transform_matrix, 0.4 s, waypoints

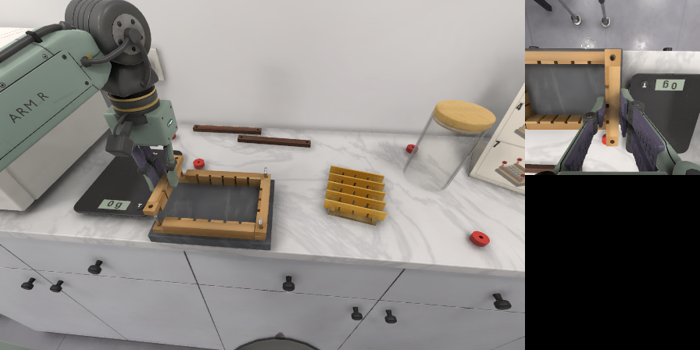R 545 247 93, 0 0 -100, -7 100 0, 19. Base. Head 9 43. Camera 238 12 413, 73 11 -68, 15 -99 0
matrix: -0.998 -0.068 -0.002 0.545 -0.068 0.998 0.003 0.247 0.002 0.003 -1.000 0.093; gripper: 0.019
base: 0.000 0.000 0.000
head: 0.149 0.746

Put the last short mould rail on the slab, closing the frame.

matrix: -0.997 -0.071 -0.002 0.546 -0.071 0.997 0.002 0.246 0.002 0.003 -1.000 0.077; gripper: 0.000
